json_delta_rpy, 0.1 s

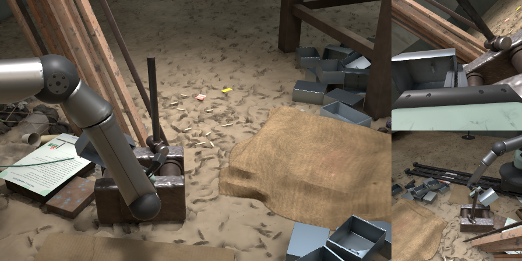R 512 -325 208, 84 54 0, 42 -64 -65, 4. Base. Camera -538 -801 951, 83 22 -51, 24 -97 -2

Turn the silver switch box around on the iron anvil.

{"arm": {"position": {"x": 0.2, "y": -0.3, "z": -0.3}, "rotation": {"roll": 3.3, "pitch": 2.1, "yaw": -0.8}, "grip": 0.00}}
